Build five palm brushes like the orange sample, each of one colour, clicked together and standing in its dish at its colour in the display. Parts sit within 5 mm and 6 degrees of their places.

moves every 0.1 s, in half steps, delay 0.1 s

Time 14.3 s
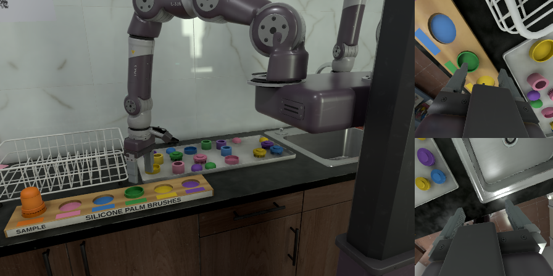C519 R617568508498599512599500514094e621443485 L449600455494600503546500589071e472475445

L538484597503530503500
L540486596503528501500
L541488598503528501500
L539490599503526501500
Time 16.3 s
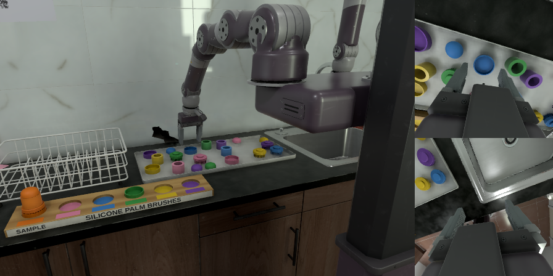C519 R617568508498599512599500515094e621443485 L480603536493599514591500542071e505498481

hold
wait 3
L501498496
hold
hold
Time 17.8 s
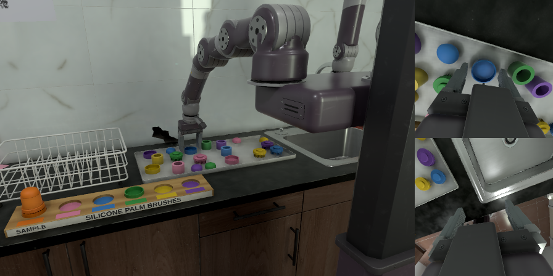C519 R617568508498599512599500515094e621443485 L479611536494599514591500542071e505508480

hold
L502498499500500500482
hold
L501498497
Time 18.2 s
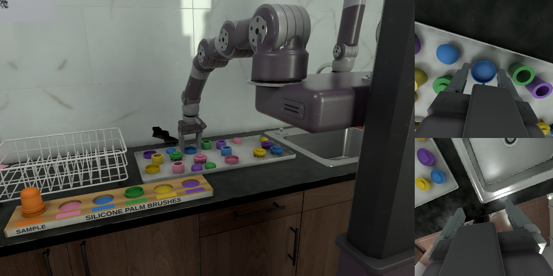C519 R617568508498599512599500515094e621443485 L479611537494599514591500542057e505508480

hold
L501494496
L501478497500500500495
L498458494
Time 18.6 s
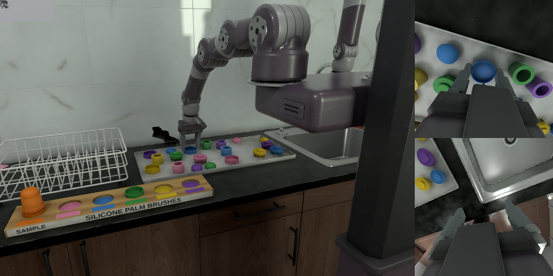C519 R617568508498599512599500515094e621443485 L479611536494599514591500542057e505508480

L488442472500496500500
L476436449500490500500
L466456427498486501500
L459482408497482499500
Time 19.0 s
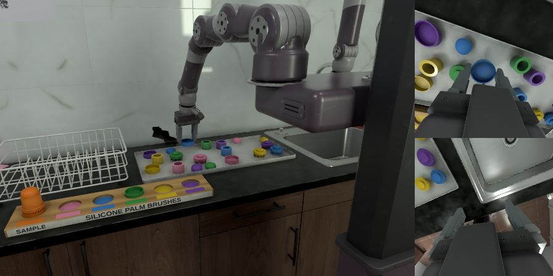C519 R617568508498599512599500515094e621443485 L475599530492599515589500547057e502492480

L458494400497482499500
L462496399498482501500
L469498399498480501500
L474498397500480500500
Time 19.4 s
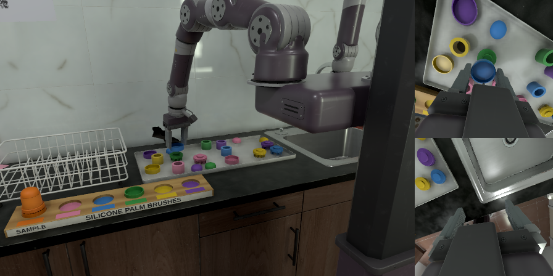C519 R617568508498599512599500515094e621443485 L467597508491599513581500558057e494481472

L477496393500480500500
L479496393498478501500
L480498395498476501500
L480498395498476501500
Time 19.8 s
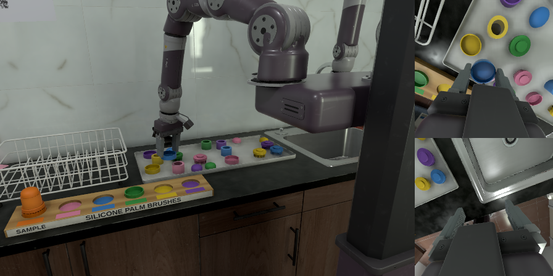C519 R617568508498599512599500515094e621443485 L462597486489599512571500571057e486475463

L475496394500474500500
L472496395500472500500
Re499500498 L463498396499472498500e455494438
L454498400497470499500e455498433
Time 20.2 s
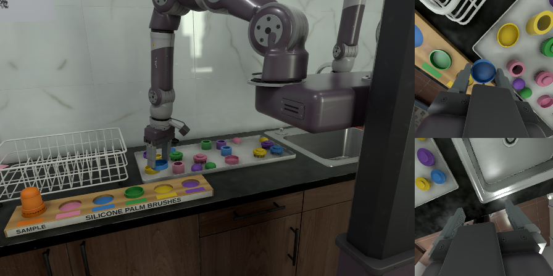C519 R617568508498599512599500515094e621443485 L456596464487599509555499584057e478471451

L442498408498470501500
L433496418501472502500
L423494427500474500500
L414496437500476500500
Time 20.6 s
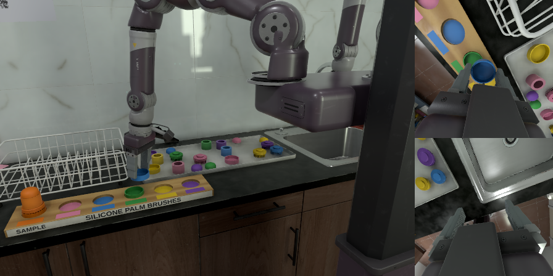C519 R617568508498599512599500515094e621443485 L441596443486599505533500594057e468472433

L405496453501482502500
L403496464501486502500
L408500473498488501500
L421504479498492501500
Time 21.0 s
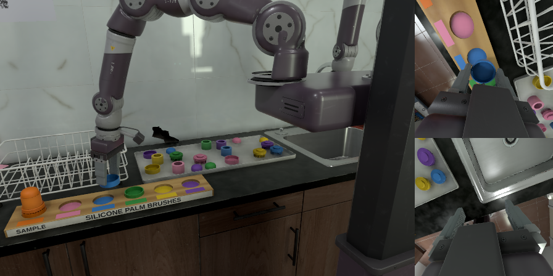C519 R617568508498599512599500515094e621443485 L422596436485599504523499597057e464476426

L449510488499496503500
L479516495
L495512498501498502500
L502506499
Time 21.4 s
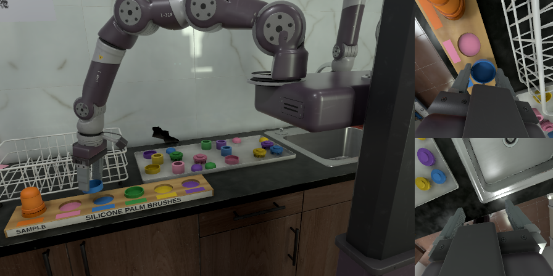C519 R617568508498599512599500515094e621443485 L413599434485599503520500598057e462484424

hold
hold
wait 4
L504496501
hold
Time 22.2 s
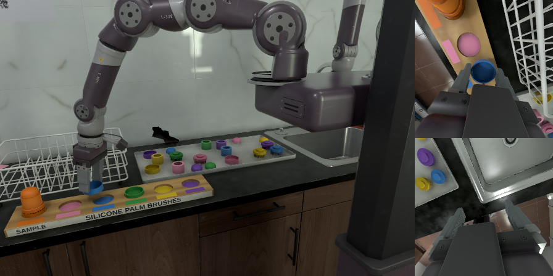C519 R617568508498599512599500515094e621443485 L413600434485599503519500598057e461485424

hold
hold
L511500496
L521502495
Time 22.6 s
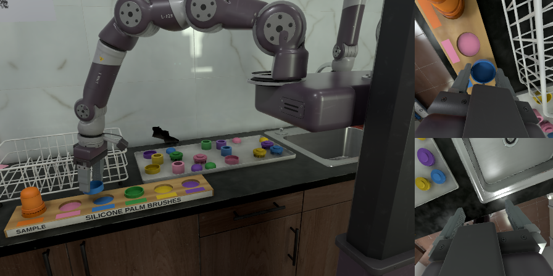C519 R617568508498599512599500515094e621443485 L413600434485599503519500598057e461485424

L528504494
L530508494500502500500
L525512493
L518514496
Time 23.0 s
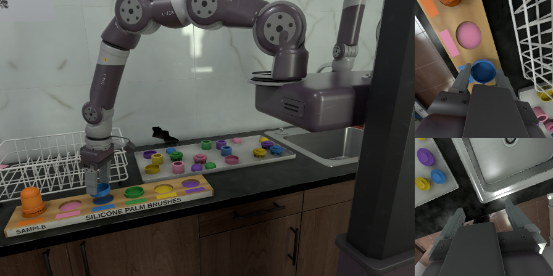C519 R617568508498599512599500515094e621443485 L419602433485599503520500598057e462484424

L510518499
L504518499
L502516499
L502512499
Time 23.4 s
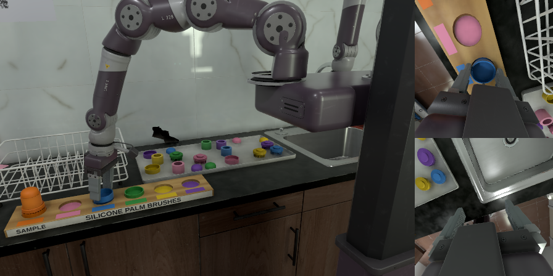C519 R617568508498599512599500515094e621443485 L420607433485599503520500598057e462488424

L504510499
L504506499
L502502499
hold
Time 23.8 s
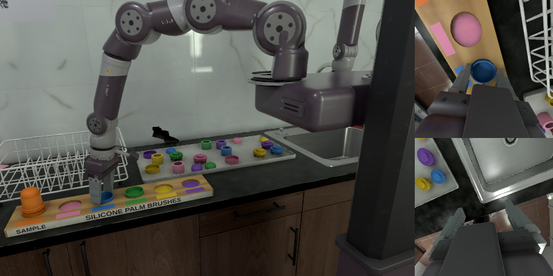C519 R617568508498599512599500515094e621443485 L420609433485599503520500598057e461490424

hold
L501498497501500502514
hold
L502498499500500500500
hold
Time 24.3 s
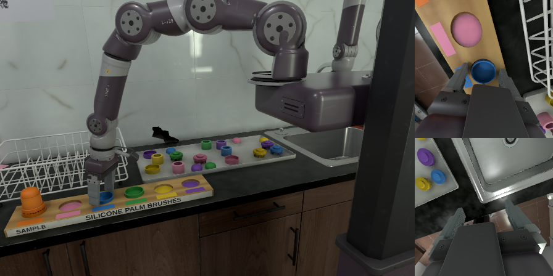C519 R617568508498599512599500515094e621443485 L420609432484599503520500598071e461490424

L506486500
L511468502500502500500
L531458515499506498500
L562458531499512496500
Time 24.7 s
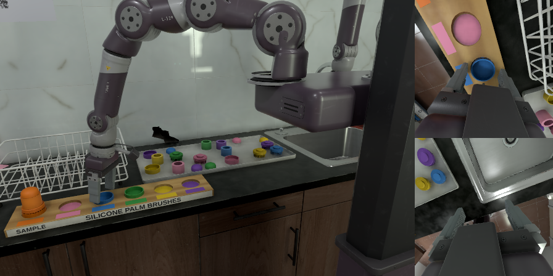C519 R617568508498599512599500515094e621443485 L422604433485599503521500598071e463483425

L582464547498516494500
L588472558497520492500
L585480567497524492500
L575486575497524492500
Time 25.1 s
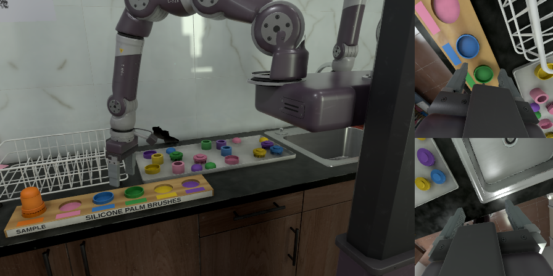C519 R617568508498599512599500514094e621443485 L439598444489599503534501594071e469474436

L558490586499510492500
L540496596499486490500
L521502603499472492500
L508506606499466492500
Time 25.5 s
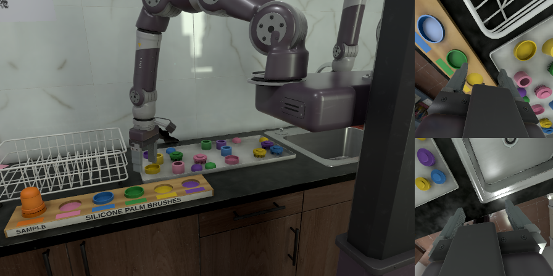C519 R617568508498599512599500515094e621443485 L449596461494600502537500593071e474473447

L497512601499468492500
L490518591500472494500
L490522567501478497500
L496522536502486499500
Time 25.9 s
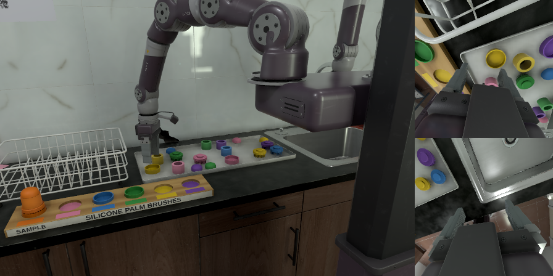C519 R617568508498599512599500515094e621443485 L448599483499600499514501599071e478483458

L500518513
L501512502502498499500
hold
L500500500
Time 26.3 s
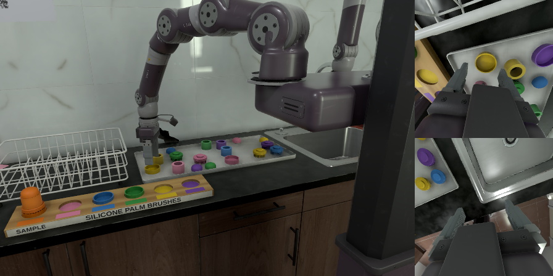C519 R617568508498599512599500515094e621443485 L448603488500600500507500600071e479489460

hold
L502498499
hold
L501504502
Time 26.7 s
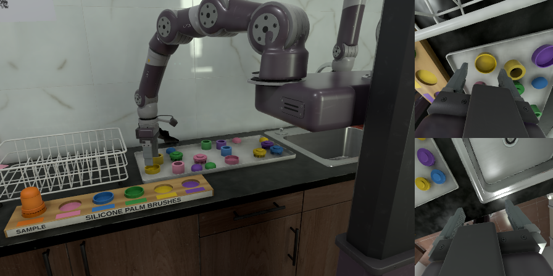C519 R617568508498599512599500515094e621443485 L447604488500600500507500600071e479490460

L498516507
L498526507
L499532503
L502528499
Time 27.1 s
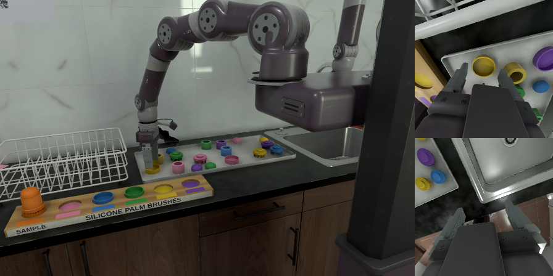C519 R617568508498599512599500515094e621443485 L447609489500600500507500600071e479496461

L501516497
L501506497
hold
hold
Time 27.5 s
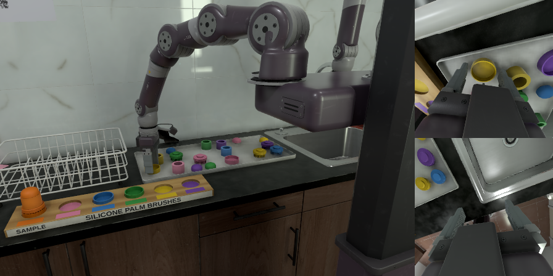C519 R617568508498599512599500515094e621443485 L447612489500600500507500600071e479499461

L502496499501500502482
hold
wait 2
L502496499
L502480499
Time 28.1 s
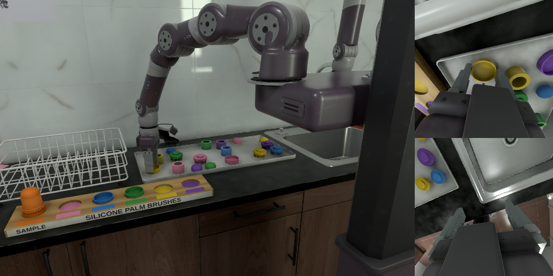C519 R617568508498599512599500515094e621443485 L447612489499600500507500600057e479498461

L503460497
L506438487499502498500
L508426476499506498500
L514436450500516500500
